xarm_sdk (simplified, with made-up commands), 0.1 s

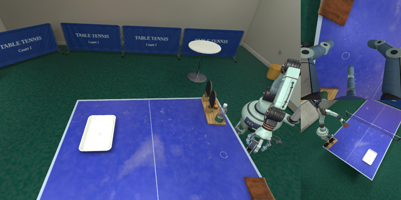R 509 158 258, 34 10 -93, 69 -70 18, 84, tips 0 -50 147, 43 25 147, -43 25 147. Base. Camera 1455 220 1178, -48 -59 -65, -79 61 3
arm.set_servo_cartesian([508.8, 158.2, 258.2, 169.3, -18.2, 48.0])
arm.set_gripper_position(504)
arm.move_thumb(0.0, -50.3, 146.7)
arm.move_index(43.3, 24.8, 146.9)
arm.move_middle(-43.5, 25.2, 146.9)
base.move(0.0, 0.0, 0.0)

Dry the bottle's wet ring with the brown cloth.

arm.set_servo_cartesian([511.7, 173.9, 241.9, 169.8, -17.4, 49.2])
arm.set_gripper_position(505)
arm.move_thumb(0.0, -50.5, 146.7)
arm.move_index(43.7, 24.9, 146.9)
arm.move_middle(-43.4, 24.9, 147.1)
base.move(0.2, 0.1, 0.0)
